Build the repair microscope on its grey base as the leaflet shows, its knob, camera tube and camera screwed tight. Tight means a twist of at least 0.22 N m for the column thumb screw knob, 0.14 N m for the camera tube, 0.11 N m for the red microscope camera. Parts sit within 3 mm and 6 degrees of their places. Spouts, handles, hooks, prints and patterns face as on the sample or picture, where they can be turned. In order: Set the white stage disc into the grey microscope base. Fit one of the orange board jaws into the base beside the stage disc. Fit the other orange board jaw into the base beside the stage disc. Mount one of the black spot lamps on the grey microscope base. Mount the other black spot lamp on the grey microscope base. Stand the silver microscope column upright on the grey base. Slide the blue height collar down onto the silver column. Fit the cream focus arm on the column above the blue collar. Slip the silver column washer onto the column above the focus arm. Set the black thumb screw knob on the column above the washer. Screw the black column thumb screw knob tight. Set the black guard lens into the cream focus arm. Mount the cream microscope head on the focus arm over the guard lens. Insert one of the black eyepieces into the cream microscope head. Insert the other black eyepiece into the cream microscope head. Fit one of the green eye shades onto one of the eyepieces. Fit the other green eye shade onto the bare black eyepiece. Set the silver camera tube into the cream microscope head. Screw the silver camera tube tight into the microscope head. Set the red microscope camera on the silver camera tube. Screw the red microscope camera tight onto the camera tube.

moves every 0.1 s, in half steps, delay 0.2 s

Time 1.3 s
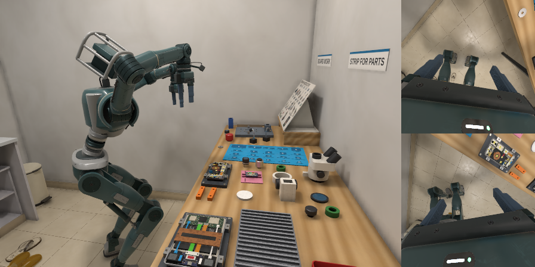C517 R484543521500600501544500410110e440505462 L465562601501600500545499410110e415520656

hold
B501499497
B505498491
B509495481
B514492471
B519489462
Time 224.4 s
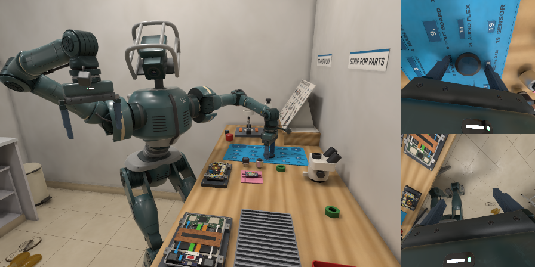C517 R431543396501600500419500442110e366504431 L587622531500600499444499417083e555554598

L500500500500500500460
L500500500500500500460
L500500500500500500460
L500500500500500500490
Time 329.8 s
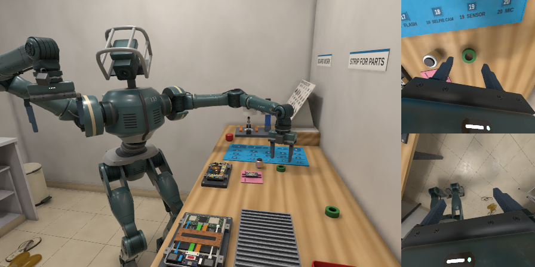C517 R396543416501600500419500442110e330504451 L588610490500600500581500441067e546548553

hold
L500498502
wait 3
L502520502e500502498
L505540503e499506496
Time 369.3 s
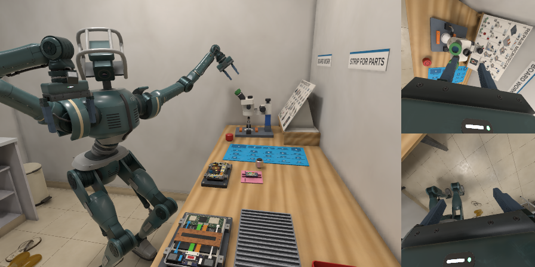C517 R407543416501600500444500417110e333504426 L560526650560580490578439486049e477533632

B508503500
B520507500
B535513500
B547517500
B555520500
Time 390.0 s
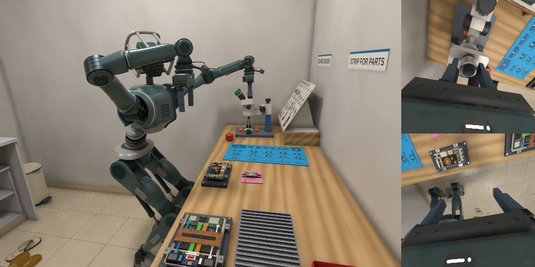C517 R488543471501600500476500403110e415504454 L583556638505600500487501401044e514525664

L500500500498454500500
L500500500496416501500
L500498500496396501500e497490496
L500498500496392499500
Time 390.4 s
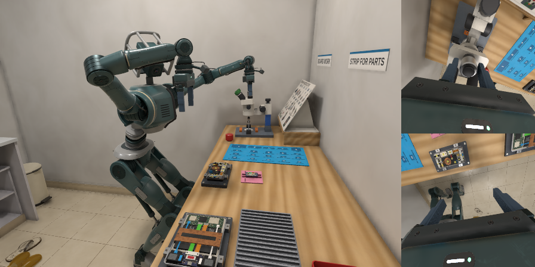C517 R488543471501600500476500403110e415504454 L583556638505600500500500400044e514525664

L500498498496392499500
L500500500496392499500
L500500500496392501500
L500498500496390501500
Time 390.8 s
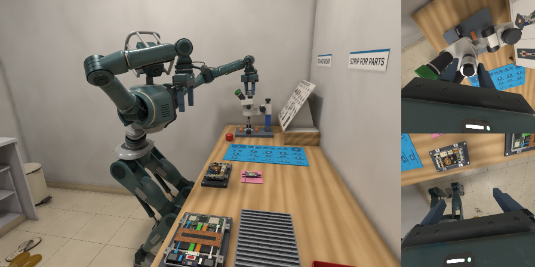C517 R488543471501600500476500403110e415504454 L583556638504600500569497428044e513524663

L500498498496390501500
L500500498498392498500e496490499
L500500500498392498500
L500498500496392499500
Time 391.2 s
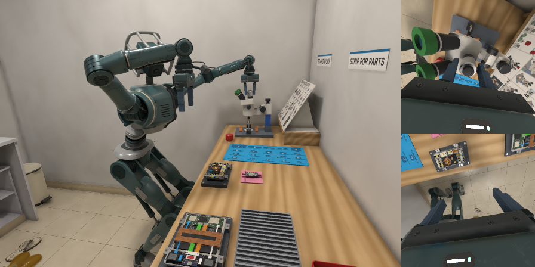C517 R488543471501600500476500403110e415504454 L583555638504600500600496499044e514523663

L500500500496392499500
L500502500496392501500
L500500500496390501500
L500500500496390499500
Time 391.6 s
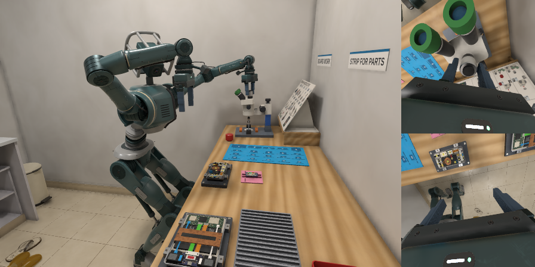C517 R488543471501600500476500403110e415505454 L583555638504600500572497570044e513522663

L500500500496392499500e496490501
L500500500496392499500
L500498500496392501500
L500500500496392501500
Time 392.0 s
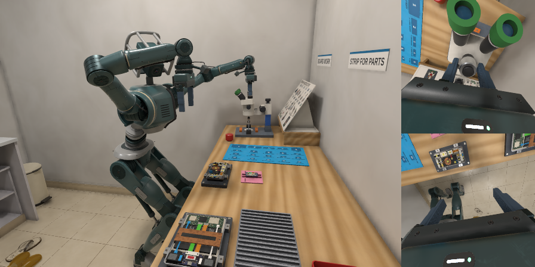C517 R488543471501600500476500403110e415504454 L583556638504600499501501600044e512521663

L502500500496392501500
L500500500496390499500
L500500500496390499500
L500500502496392501500e495488497
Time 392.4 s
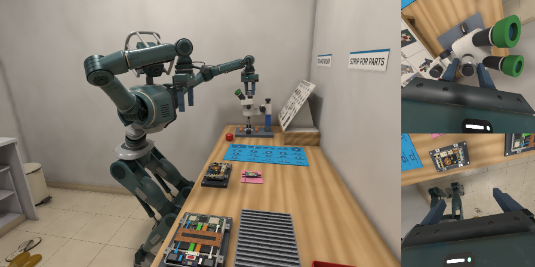C517 R488543471501600500476500403110e415504454 L583555638504600499430503571044e512520663

L500500500496392501500
L500500500498392500500
L500500500496392501500
L500500500496398499500
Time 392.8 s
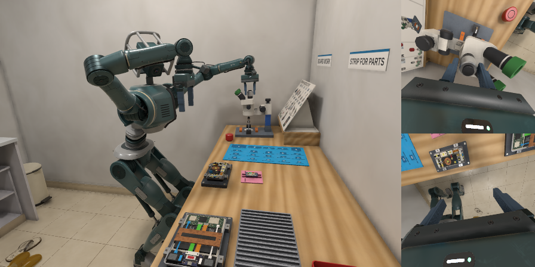C517 R488543471501600500476500403110e415504454 L583555638505600499400505500044e511518662

L500500500498434498500
hold
L500500500
L500500500500500502460
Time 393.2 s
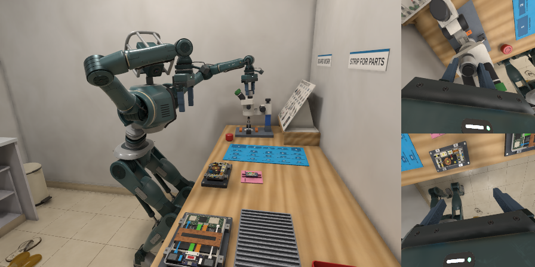C517 R488543471501600500476500403110e415504454 L583555638505600500421504438044e511517662

L500500500500500500460
L500500500500500500460
L500500500500500500490
L500500500500508500490
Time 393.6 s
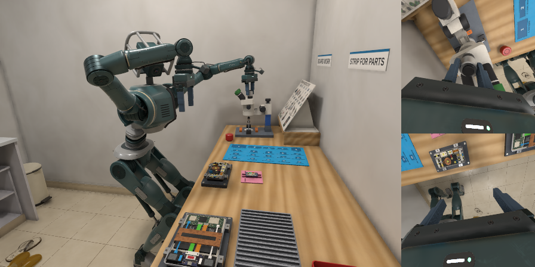C517 R488543471501600500476500403110e415504454 L583555638505600500422504437036e511517662

L500500500502544500490
L500502500504584499500
L500502500504604499500
L500502500504608501500
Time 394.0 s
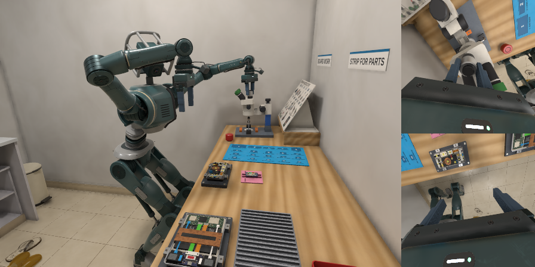C517 R488543471501600500476500403110e415504454 L583555638505600500415504447035e511518662

L500502500504610501500e502502500
L500502500504610501500
L500502500504608501500
L498502500504608501500
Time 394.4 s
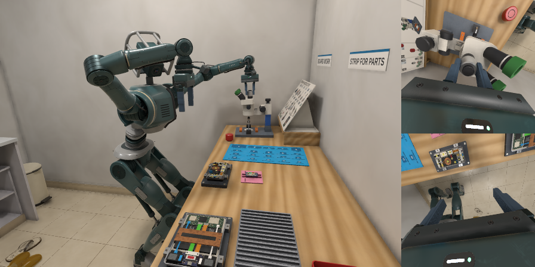C517 R488543471501600500476500403110e415504454 L583555638505600499402505521035e512519663

L498502500504610501500
L498502500504610501500
L500502500504608501500
L500502500506608501500
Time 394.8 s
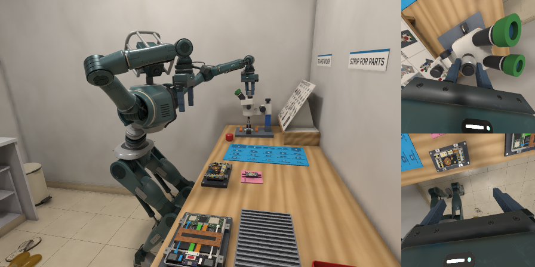C517 R488543471501600500476500403110e415504454 L583555638505600499447503584035e512521663

L498502500506610501500e502500498
L498502500506610501500
L498502500506608501500
L500502500506608501500
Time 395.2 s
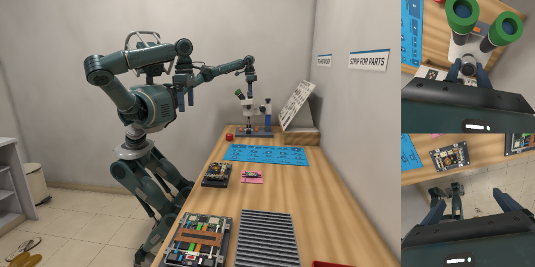C517 R488543471501600500476500403110e415504454 L583556638505600499522500597035e513522663

L500502500506610501500
L500502502506610501500
L500502502504608501500
L500502502504608501500e498502500
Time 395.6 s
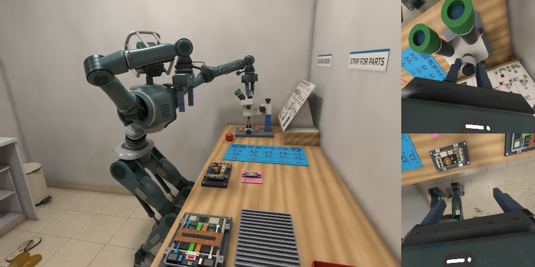C517 R488543471501600500476500403110e415504454 L583556637504600499585497553035e513523663

L500504500506610501500
L500504500506610501500
L500504500504608501500
L500504502504608501500
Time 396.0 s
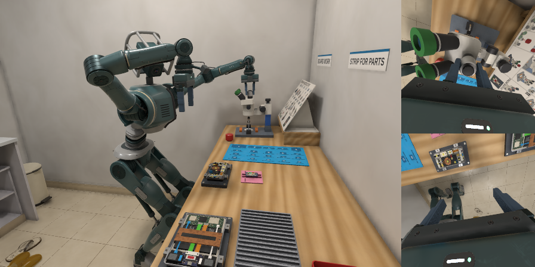C517 R488543471501600500476500403110e415504454 L583556638504600500597496477035e513523663

L500504502504610501500
L500504500504610501500e500498500
L500504500506608501500
L500504500506602501500
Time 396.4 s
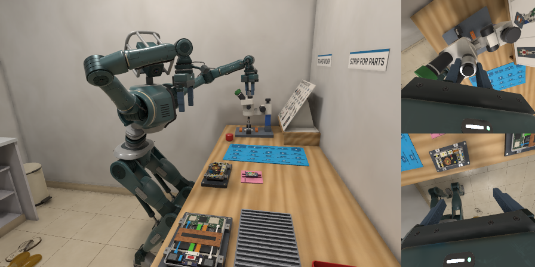C517 R488543471501600500476500403110e415504454 L583556638505600500552497415035e514525664

L500504500504566501500
hold
L500504500502504502500
hold
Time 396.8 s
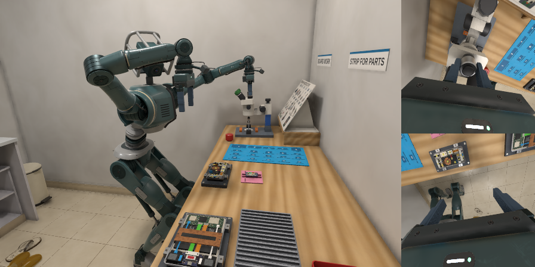C517 R488543471501600500476500403110e415504454 L583556638505600499488500401035e514525664

hold
L500504502502500502510
L500504502502500502509
L500500500
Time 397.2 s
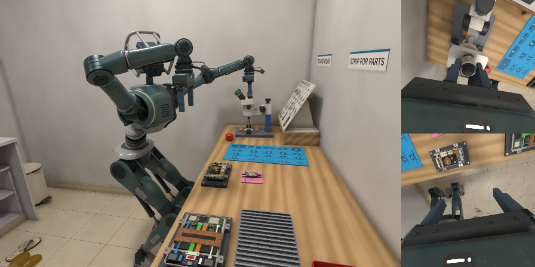C517 R488543471501600500476500403110e415504454 L583556638505600500485500401036e514525664

L500498498500498500500
L500498500500492500500
L500500500498456500500
L500500500498416498500
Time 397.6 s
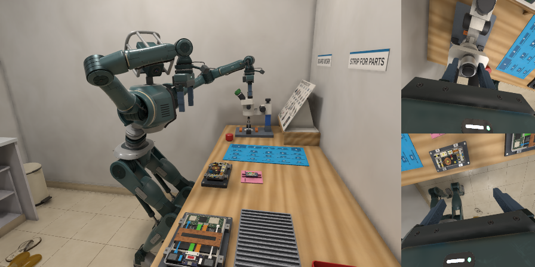C517 R488543471501600500476500403110e415504454 L583556638504600500486501401044e514525664

L500500500496396499500
L500498500496392499500
L500498500496390501500
L500500500496392501500e497490496
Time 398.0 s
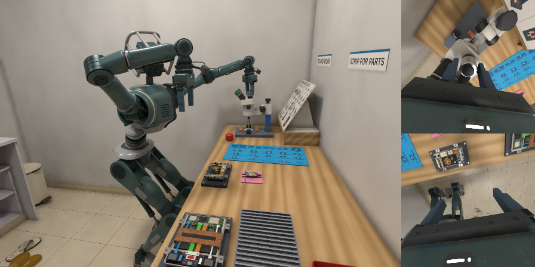C517 R488543471501600500476500403110e415504454 L583556638504600500544498410044e514525664

L500500500496392499500
L500500500496392499500
L500500500496392499500
L500500500496390501500
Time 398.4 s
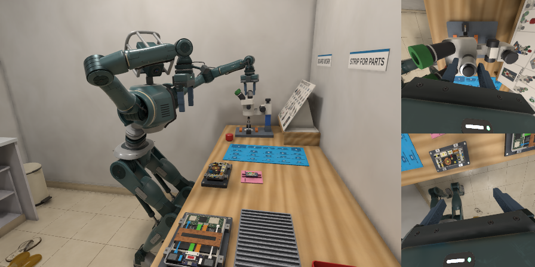C517 R488543471501600500476500403110e415504454 L583556638504600500595496468044e513523663

L500500500496390501500
L500500500496392501500
L500500500498392498500
L500500500498392498500e496490499
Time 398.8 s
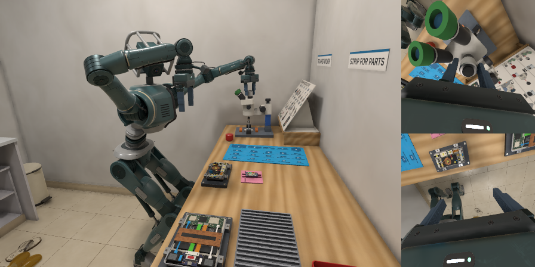C517 R488543471501600500476500403110e415504454 L583556638504600500589497545044e513523663

L500500500496392499500
L500498500496392499500
L500500500496390501500
L500500500496390501500
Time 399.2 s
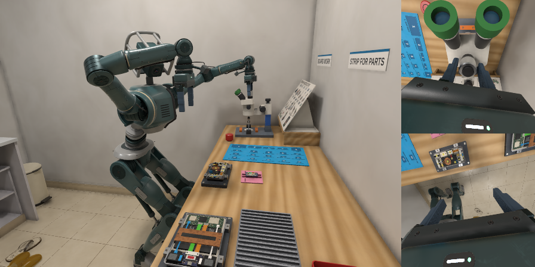C517 R488543471501600500476500403110e415505454 L583556638504600500532499595044e513522663

L500500500496392499500
L500500500496392499500e496490501
L500500500496392501500
L500500498496392501500
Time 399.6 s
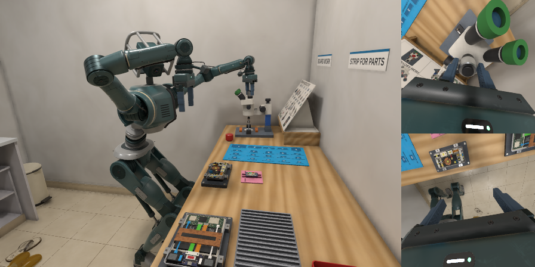C517 R488543471501600500476500403110e415504454 L583556638505600499455503589044e512521663

L500500500496392499500
L500500500496390499500
L500500500496390501500
L500500500496392501500
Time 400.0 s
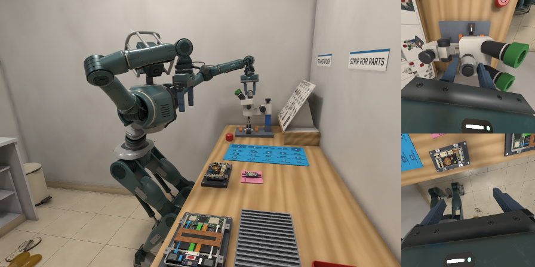C517 R488543471501600500476500403110e415504454 L583556638505600499405505531044e512520663

L500500500496392501500e495488495
L500500500496398501500
L500500500498436500500
L500500500500476500500
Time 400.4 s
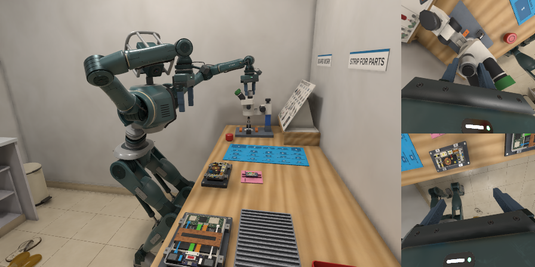C517 R488543471501600500476500403110e415504454 L583556638505600500411504455044e511518662

hold
L500500500500500500460
L500500500500500500460
L500500500500500500460
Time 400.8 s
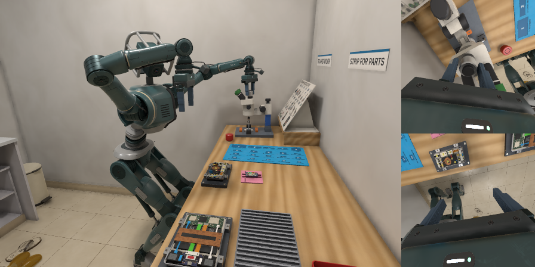C517 R488543471501600500476500403110e415505454 L583556638505600500421504438044e511517662

L500500500500500500490
L500500500500508500490
L500500500502544500490
L500502500502584500500
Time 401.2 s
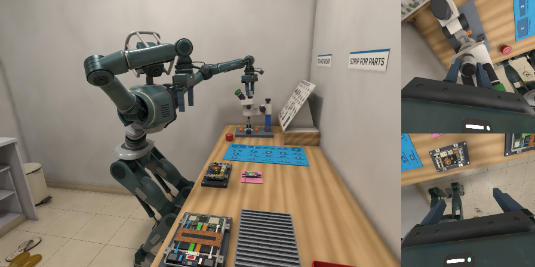C517 R488543471501600500476500403110e415504454 L583556638505600500421504439035e511517662

L500502500504604499500
L500502500504608501500
L500502500504608501500
L500502500504608501500
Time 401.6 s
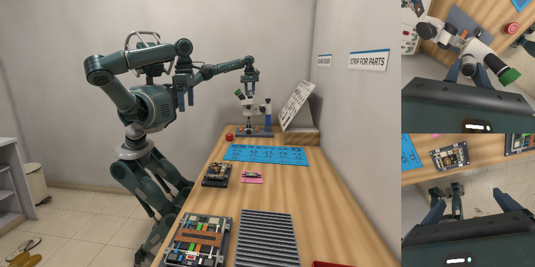C517 R488543471501600500476500403110e415504454 L583556638505600500400505493035e511519663

L500502500504608501500
L498502500504610501500e500500502
L498502500504610501500
L498502500504608501500
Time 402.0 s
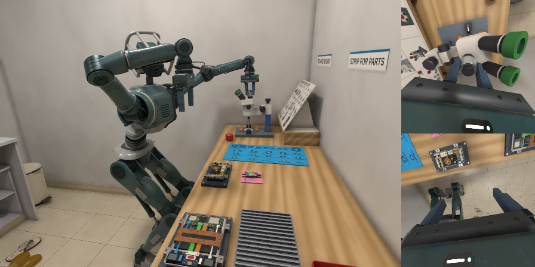C517 R488543471501600500476500403110e415505454 L583556638505600499425504566035e512521663

L498502500504608501500
L498502500506610501500
L498502500506610501500
L498502500506608501500
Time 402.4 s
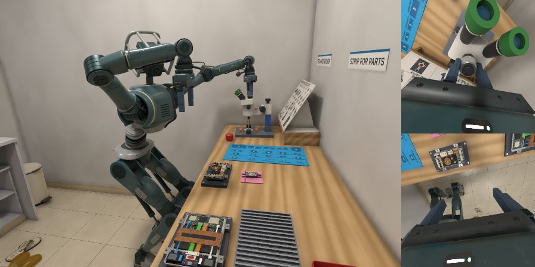C517 R488543471501600500476500403110e415504454 L583556638505600499494501600035e512521664

L498502500506608501500
L498502500506608501500e502500498
L500502502506608501500
L500502502506608501500
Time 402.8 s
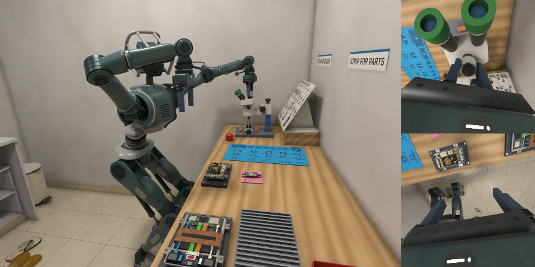C517 R488543471501600500476500403110e415504454 L583556637505600499566498575035e513523664

L500502502506610501500
L498504502506610501500
L500504502506608501500
L500502502504608501500
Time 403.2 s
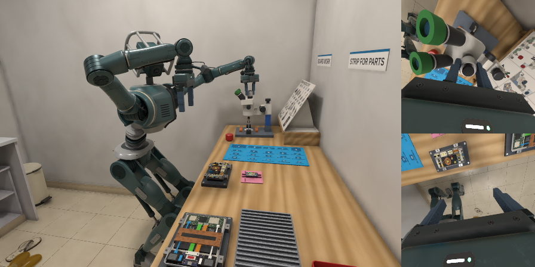C517 R488543471501600500476500403110e415504454 L583556638504600499600496505035e513523663

L500504500504608501500e502498498
L500504500506608501500
L500504500506608501500
L500504502504610501500
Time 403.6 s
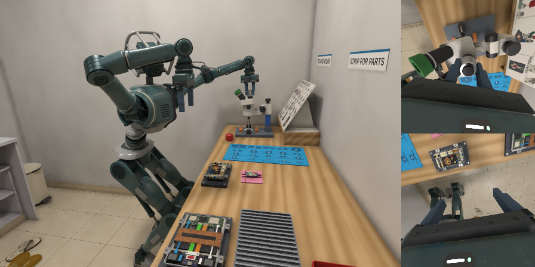C517 R488543471501600500476500403110e415504454 L583556638505600500574496433035e513524664

L500504502504610501500
L500504500506602501500
L500504500504564501500
L500504500502524502500
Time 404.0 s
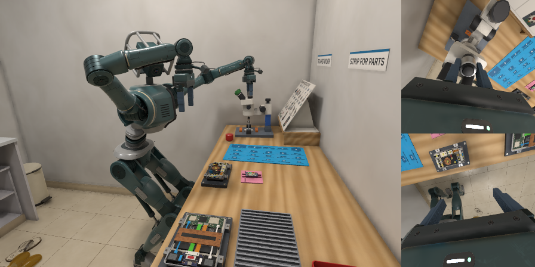C517 R488543471501600500476500403110e415504454 L583556638505600499505499400035e514525664

L500504500502504502500
hold
L500504500502500502510
L500504500502500502509
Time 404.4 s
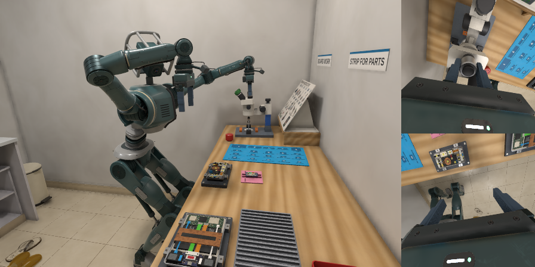C517 R488543471501600500476500403110e415504454 L583556638505600499486500401035e514526664

hold
hold
L500498500500492500500
L500498502498456500500
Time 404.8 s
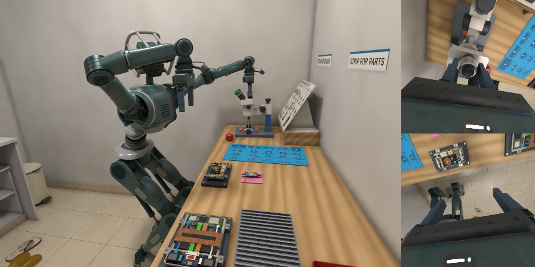C517 R488543471501600500476500403110e415504454 L583557638504600500485501401044e514526664

L500498500496416499500
L500500500496396499500e496490501
L500500500496392501500
L500500500496392501500
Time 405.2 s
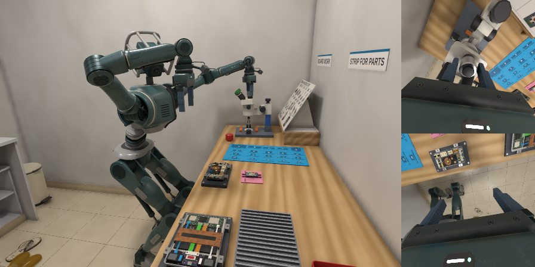C517 R488543471501600500476500403110e415504454 L583556638505600500525499403044e514525664

L500500500496392499500
L500500500496390499500
L500500500496390501500
L500500500496392501500
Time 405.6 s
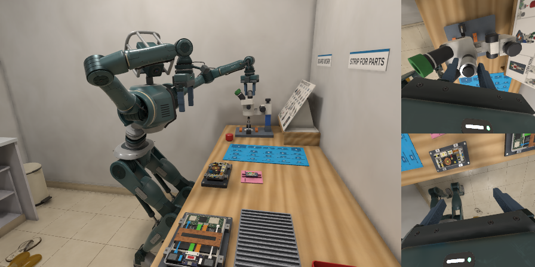C517 R488543471501600500476500403110e415504454 L583556638504600500586496449044e513524664

L500500500498392500500
L500500500498392498500e496490499
L500500498496392499500
L500498500496392499500
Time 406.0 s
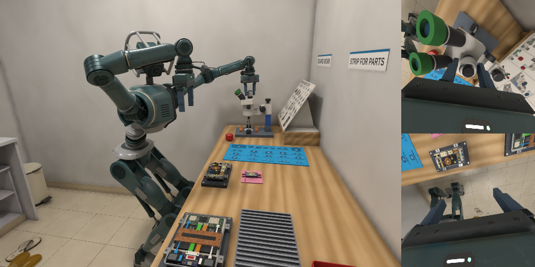C517 R488543471501600500476500403110e415504454 L583556638503600500597497526044e514524663

L500500500496392499500
L500500500496392499500
L500500500496392501500
L500500500496392501500
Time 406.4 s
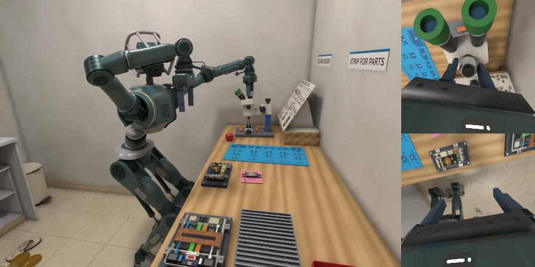C517 R488543471501600500476500403110e415504454 L583556638504600500550498586044e513522663

L500500500496392501500e496490499
L500500500496390499500
L500500500496390499500
L500500500496392501500
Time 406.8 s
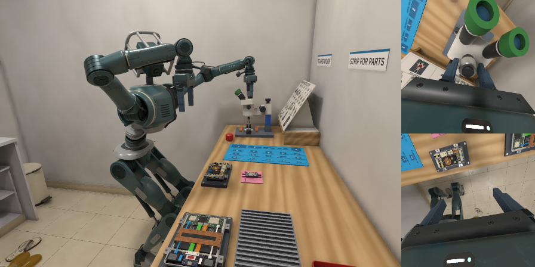C517 R488543471501600500476500403110e415504454 L583556638504600499474502597044e512522663

L500500500496392501500
L500500500498392500500
L500500500496392501500
L500500500496392499500e496488499
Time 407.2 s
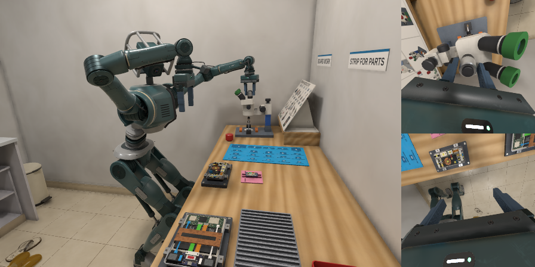C517 R488543471501600500476500403110e415504454 L583556638504600499413504550044e512520663

L500500500496392499500
L500500500496392499500
L500500500496398501500
L500500500498434500500
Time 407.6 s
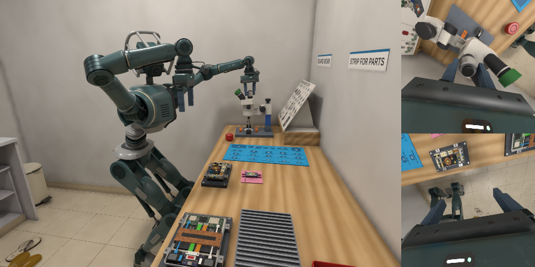C517 R488543471501600500476500403110e415504454 L583556638505600500404505474044e511519663

hold
hold
L500500500500500500460
L500500500500500500460
